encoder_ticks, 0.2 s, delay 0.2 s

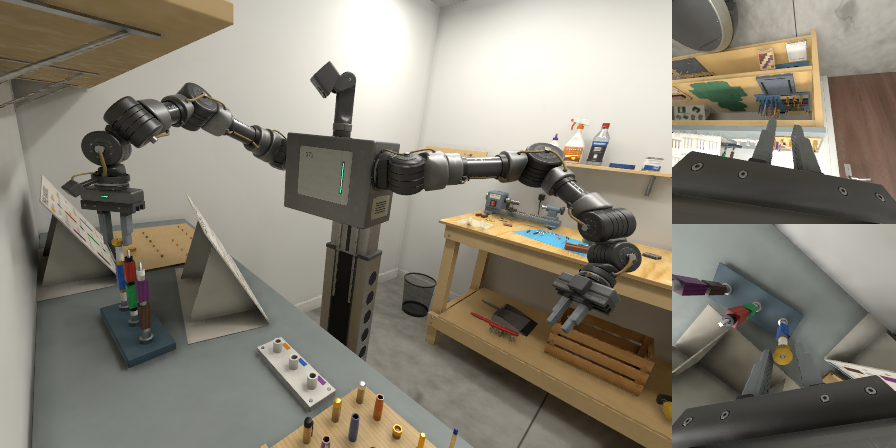R joints 113 2 -136 56 -64 43 -74, 667 -170 1065, 0 -1 -100, 61 -79 1, 32. L joints 72 131 -110 88 -35 51 27, 94 702 975, 59 -32 -74, 54 84 7, 22. Torso joints 771. Base. Camera 917 616 1341, -79 -55 -28, -59 80 9
3332,2074,505,2685,1315,2536,1209,32,2862,3537,801,3051,1655,2629,2358,22,771,0,0,2048

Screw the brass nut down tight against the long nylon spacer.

3331,2077,514,2684,1309,2531,629,32,2861,3537,802,3051,1654,2629,2358,22,770,0,0,2048
